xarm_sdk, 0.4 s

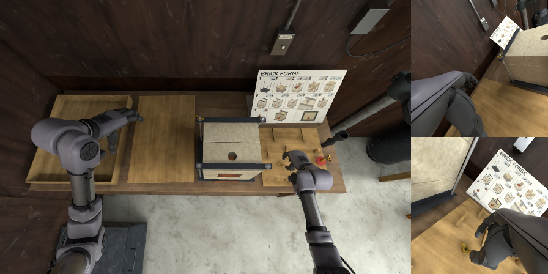R 423 -401 65, 3 0 -100, 100 5 3, 15, tips 15 25 124, 22 68 125, 5 43 74, -11 40 66, -27 38 60. L 451 270 361, 0 0 -100, -86 50 0, 96, tips 15 25 117, 27 -118 116, 5 -119 117, -17 -119 114, -42 -113 95. Base. Head 0 68. Camera 216 0 934, 37 0 -93, 0 -100 0
right.set_servo_cartesian([423.4, -400.9, 64.8, 178.1, -0.1, 92.6])
right.set_gripper_position(136)
right.move_thumb(15.4, 25.2, 124.4)
right.move_index(22.3, 67.6, 125.5)
right.move_middle(5.0, 43.5, 74.4)
right.move_ring(-11.3, 40.1, 66.3)
right.move_little(-27.0, 37.5, 59.6)
left.set_servo_cartesian([450.6, 270.5, 361.0, -180.0, 0.2, -120.1])
left.set_gripper_position(850)
left.move_thumb(15.0, 25.4, 116.9)
left.move_index(27.4, -118.2, 116.3)
left.move_middle(5.0, -119.1, 117.0)
left.move_ring(-17.5, -119.5, 113.8)
left.move_little(-42.1, -112.8, 95.4)
base.move(0.0, 0.0, 0.0)
head.move(-0.1, 68.5)

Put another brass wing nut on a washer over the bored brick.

right.set_servo_cartesian([421.3, -396.8, 39.3, 178.1, -0.1, 92.6])
right.set_gripper_position(137)
right.move_index(22.2, 67.6, 125.5)
right.move_middle(5.0, 43.6, 74.4)
right.move_ring(-11.3, 39.3, 66.2)
right.move_little(-27.0, 37.5, 59.7)
left.set_servo_cartesian([450.4, 270.3, 360.8, -180.0, 0.2, -120.1])
left.move_thumb(14.9, 25.0, 117.3)
left.move_index(27.6, -119.0, 115.5)
left.move_middle(5.0, -119.8, 117.7)
left.move_ring(-17.4, -119.5, 113.8)
left.move_little(-42.1, -114.4, 94.0)
base.move(0.1, 0.2, 0.0)
